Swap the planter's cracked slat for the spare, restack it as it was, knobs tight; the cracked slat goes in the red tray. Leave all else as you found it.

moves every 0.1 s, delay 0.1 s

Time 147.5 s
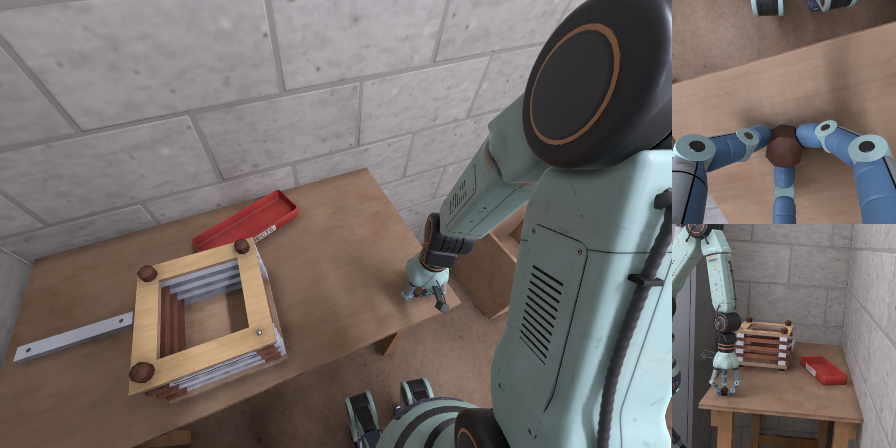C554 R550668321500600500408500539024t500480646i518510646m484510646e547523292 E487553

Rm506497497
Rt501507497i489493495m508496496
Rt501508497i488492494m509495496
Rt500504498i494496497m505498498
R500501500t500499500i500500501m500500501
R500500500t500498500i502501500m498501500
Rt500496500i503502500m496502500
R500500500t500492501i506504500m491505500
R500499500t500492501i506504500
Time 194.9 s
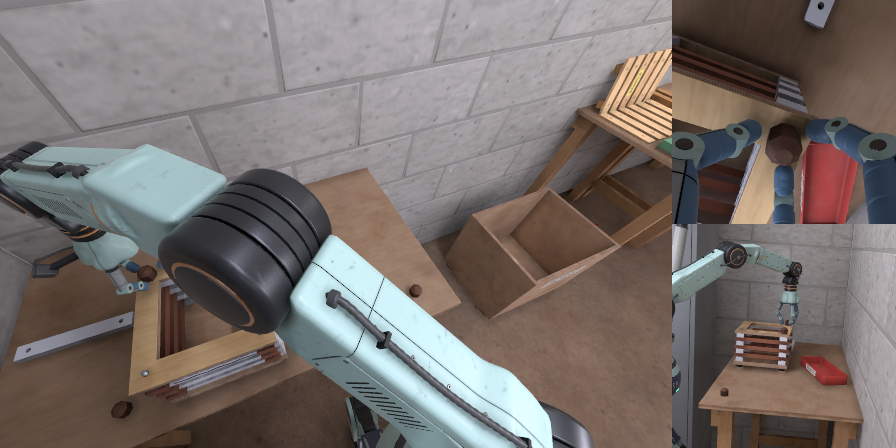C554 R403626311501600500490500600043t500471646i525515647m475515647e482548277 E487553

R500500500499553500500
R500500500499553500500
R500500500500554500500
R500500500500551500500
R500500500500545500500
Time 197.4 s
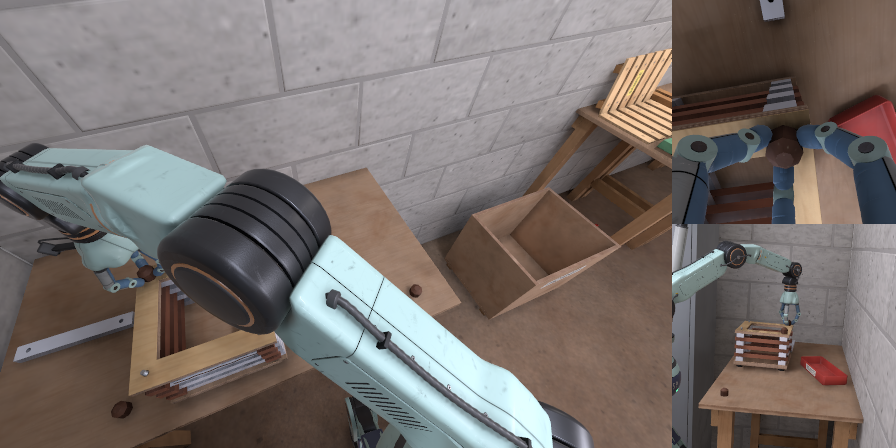C554 R403626311500600500512500599024t500480646i517510646m482510646e482548277 E487553

R500500500501448500500
R500499500501447500500
R500499500500446500500
R500499500500446499500
R500499500501447500500
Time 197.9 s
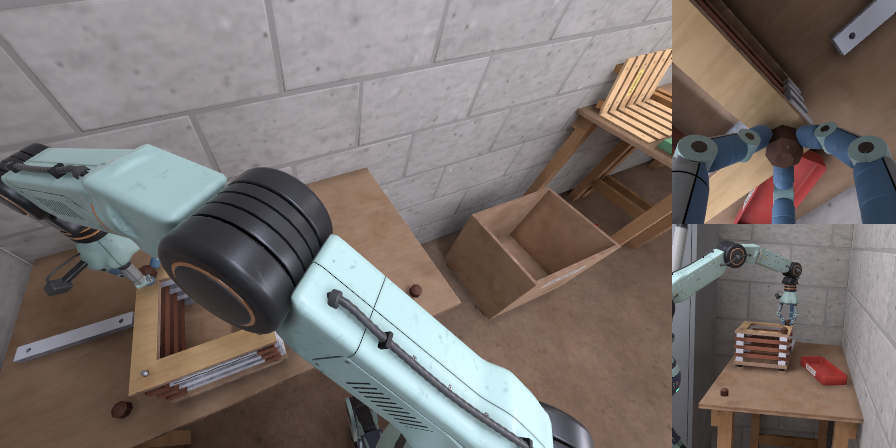C554 R403626311500600500430500571024t500480646i517510646m482510646e482548277 E487553

R500499500501446500500
R500499500500447500500
R500499500500447500500
R500499500500447500500
R500499500501447500500
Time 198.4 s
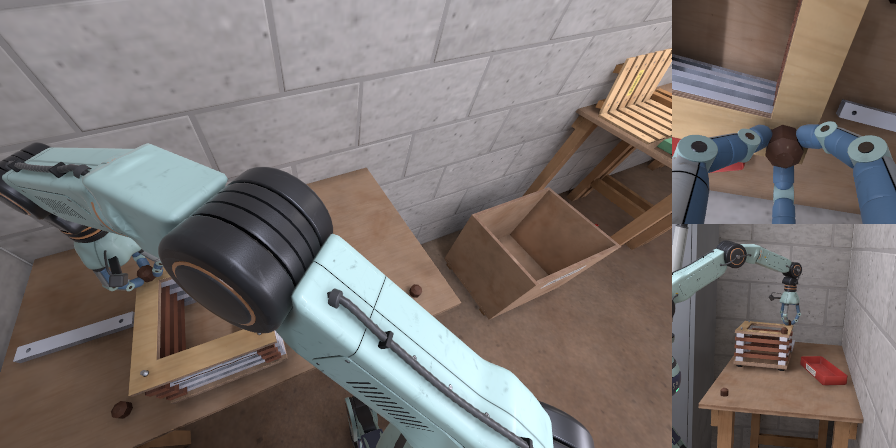C554 R403626311500600500402500480024t500480646i517510646m483510646e482548277 E487553

R500499500501447500500
R500499500501447500500
R500499500500447499500
R500499500500447499500
R500499500500448500500
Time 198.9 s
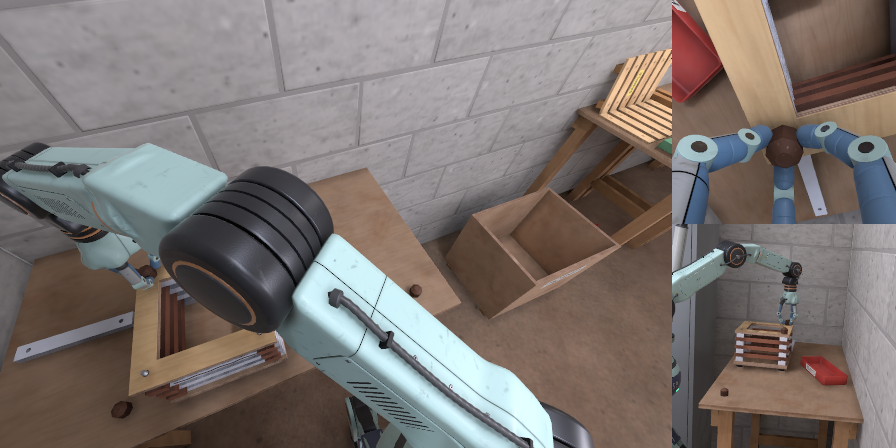C554 R403626311500600500464500407024t500480646i517510646m483510646e482548277 E487553

R500499500501454500500
R500499500501464500500
R500499500500479500500t500509496i491494496m510496496
Rt500507497i493495497m508497497
hold
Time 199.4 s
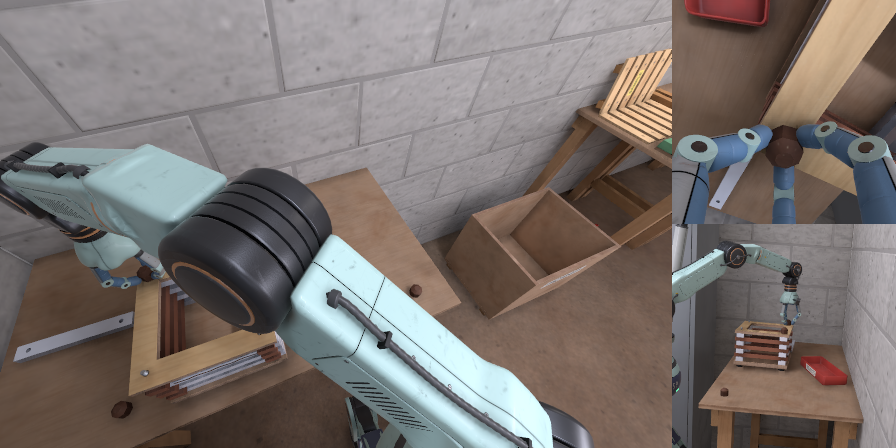C554 R403626311500600500536500407024t500480646i517510646m483510646e482548277 E487553

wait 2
Rt500505498i494496498m506497498
R500499500500501500500t500502499i498499499m502499499
R500499500500502500500t500499500i501500500m499500500
Rt500497500i503502500m497502500
R500498500500501500500t500495500i504502500m496502500
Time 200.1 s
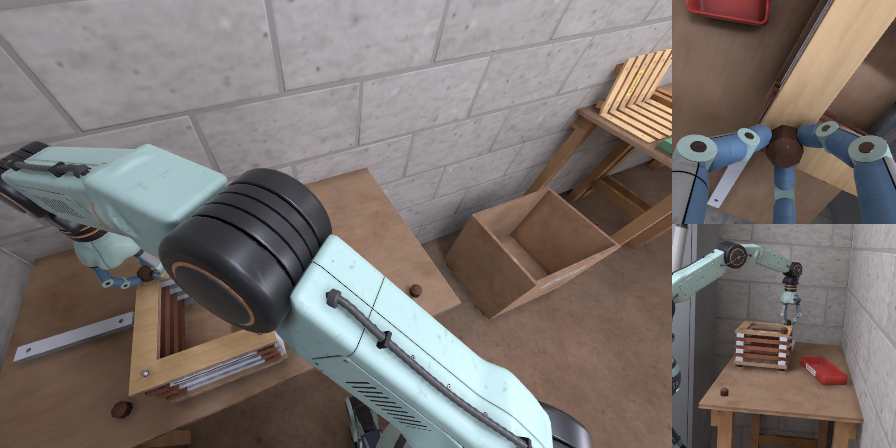C554 R403626311500600500535500406027t500479646i518511646m482511646e482548277 E487553

R500498500500504500500t500492500i506504500m493504500
R500500500500516500500i505503500m495503500
R500501500500529500500t500496500
R500500500500541500500
R500500500500549500500
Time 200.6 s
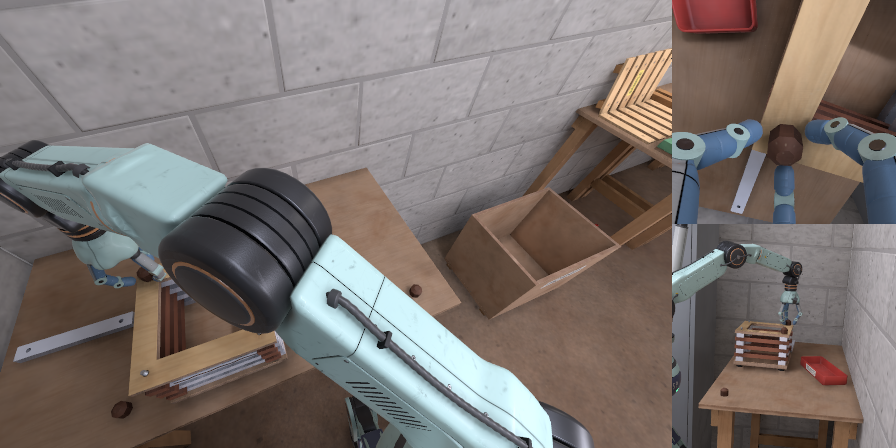C554 R403626312500600500512500401042t500471646i525515646m475515646e482548277 E487553

R500500500500552501500
R500500500499553501500
R501500500499553500500
R501501500499553500500
R500500500500553500500
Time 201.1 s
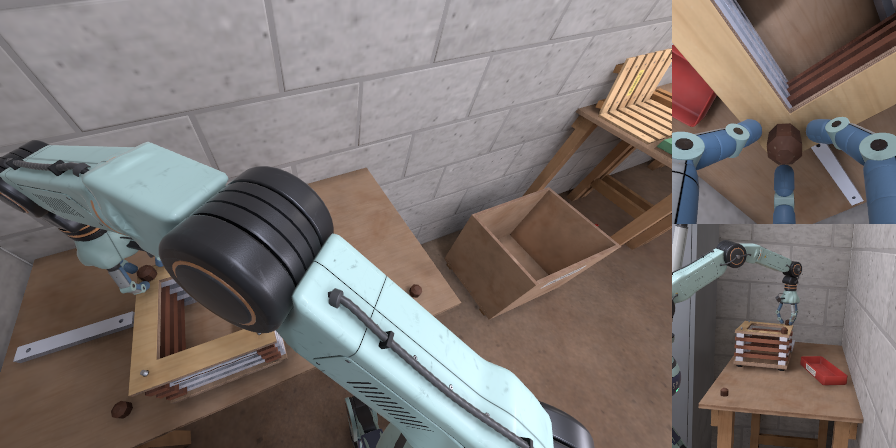C554 R403626312500600500419500441043t500471646i525515646m475515646e482548277 E487553

R500499500500553500500
R500500499499553500500
R500500500499553500500
R500500500500554500500
R499500500500554501500
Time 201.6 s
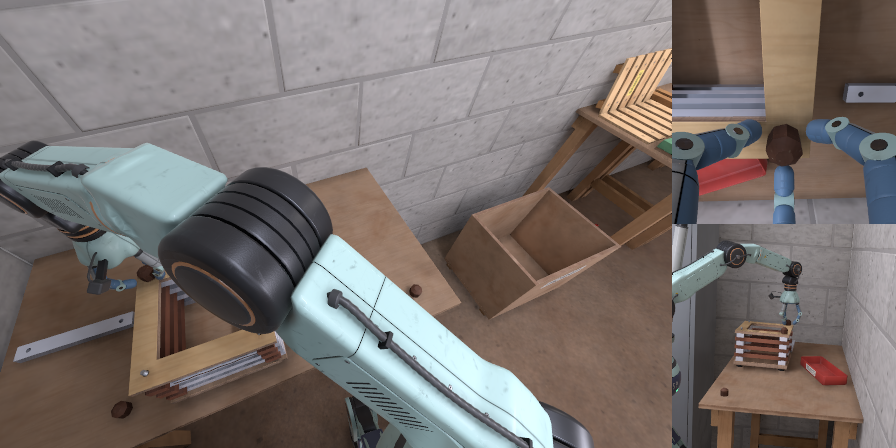C554 R403626311500600500404500526043t500471646i525515646m475515646e482548277 E487553

R500500500500553501500
R500500500499553500500
R500500500499553500500
R500500500500553500500
R500500500500553500500
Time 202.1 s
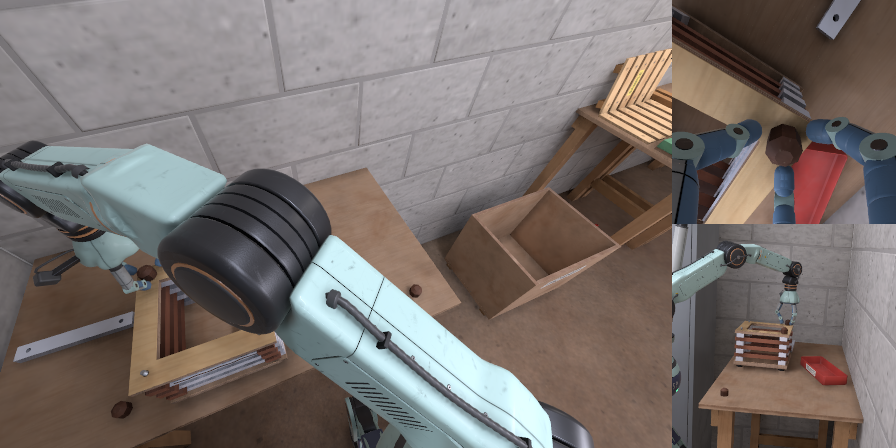C554 R403626311500600500471500596043t500471646i525515646m475515646e482548277 E487553

R500500500500553501500
R500500500500552501500
R500500500500552500500
R500500500499552500500
R500500500499552500500
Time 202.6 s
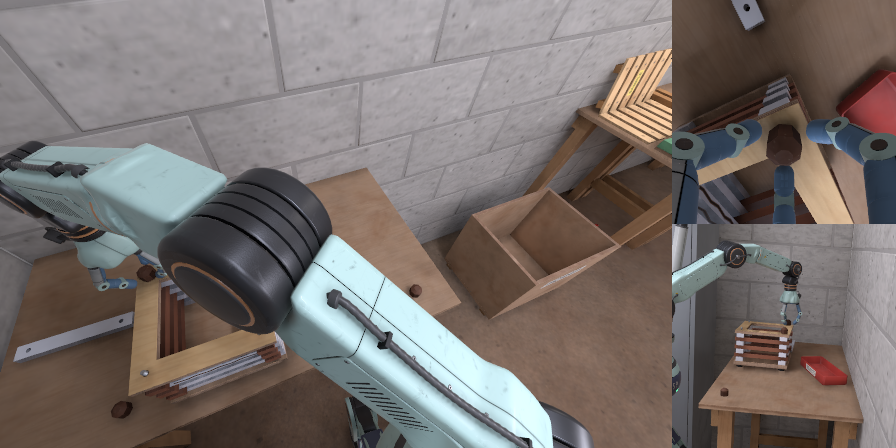C554 R403626311500600500564500576043t500471646i525515646m475515646e482548277 E487553

R500500500500545500500
R500500500500536500500
R500500500500521500500
R500500500500509500500
R500500500
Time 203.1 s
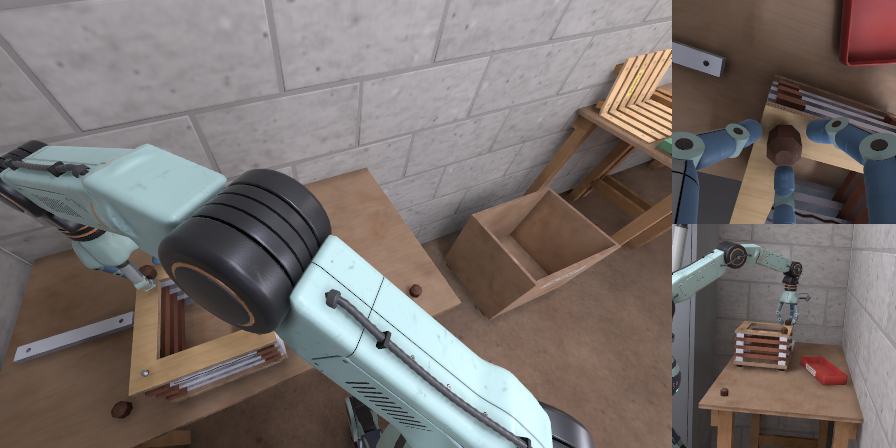C554 R403626311500600500599500514043t500471646i525515646m475515646e482548277 E487553

hold
hold
Rt500510500i492495500m508495500
R500500500500499500500t500503499i496497499m504498499
R500501500500498500500t500503500i497498500m503498500
R500501500500498500500t500504500i496498500m504498500
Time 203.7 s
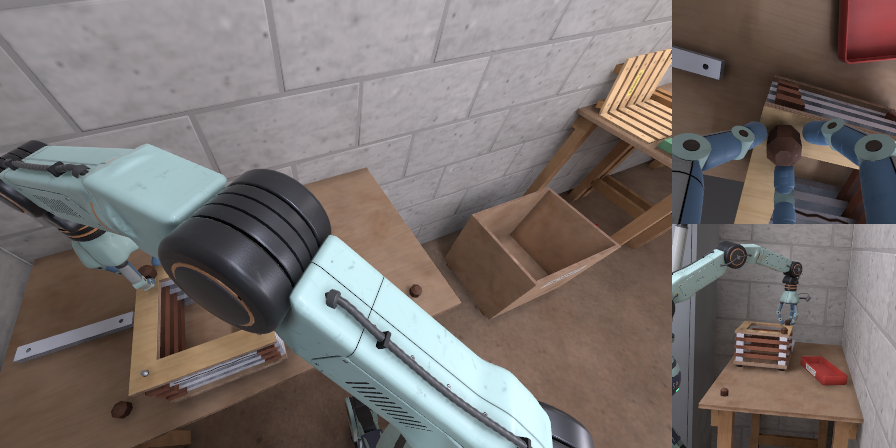C554 R403626311500600500599500512032t500477646i521512647m479512646e482548277 E487553

R500501500500498500500t500503501m503498501
R500501500500496500500t500504500i496498500
R500501500500485500500t500502499i496498498m503498498
R500500500500471500500t500506497i492495496m508495496
R500500500500459500500t500510495i488492493m513493493
